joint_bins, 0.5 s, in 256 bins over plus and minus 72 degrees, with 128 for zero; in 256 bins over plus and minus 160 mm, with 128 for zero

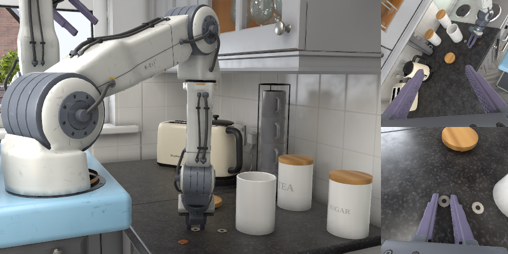R joints -29 60 122 143 48 -2, 635 134 924, 28 66 -69, 92 -39 0, 22. L joints 95 -6 100 42 109 30, 413 397 1433, 66 -32 -68, -71 -57 -41, 80. Torso joints 854. Camera 232 -764 1310, 39 91 -14, 92 -40 1

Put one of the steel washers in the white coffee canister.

129 100 136 117 110 148 63 128 128 128 128 128 128 255 128
